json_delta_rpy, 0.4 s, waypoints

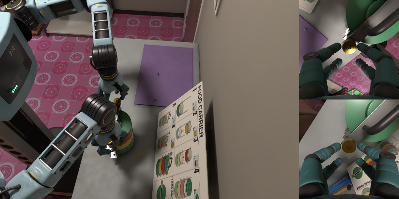R 464 -170 199, 0 1 -100, 71 71 1, 30, tips 18 -23 131, 19 23 131, -19 22 131, -19 -22 131. L 440 16 200, 0 0 -100, -71 -70 0, 29, tips 19 23 131, 19 -23 131, -19 -23 131, -19 22 131. Base. Camera 617 -453 916, -5 55 -83, 100 9 0

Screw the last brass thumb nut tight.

{"right": {"rotation": {"roll": 0.0, "pitch": 0.0, "yaw": 0.2}, "grip": 0.19, "thumb": {"thumb_x": 0.0, "thumb_y": 5.0, "thumb_z": 0.0}, "index": {"index_x": 0.0, "index_y": -4.0, "index_z": 0.0}, "middle": {"middle_x": 0.0, "middle_y": -3.9, "middle_z": 0.0}, "ring": {"ring_x": 0.0, "ring_y": 3.9, "ring_z": 0.0}}, "left": {"position": {"x": 0.5, "y": -0.5, "z": -0.3}, "rotation": {"roll": 0.0, "pitch": 0.0, "yaw": 0.3}, "grip": 0.08, "thumb": {"thumb_x": 0.0, "thumb_y": -5.0, "thumb_z": 0.0}, "index": {"index_x": 0.0, "index_y": 5.0, "index_z": 0.0}, "middle": {"middle_x": 0.0, "middle_y": 4.8, "middle_z": 0.1}, "ring": {"ring_x": 0.0, "ring_y": -4.0, "ring_z": 0.0}}, "base": {"forward": 0.0, "left": -0.8, "turn_left": 0.0}}
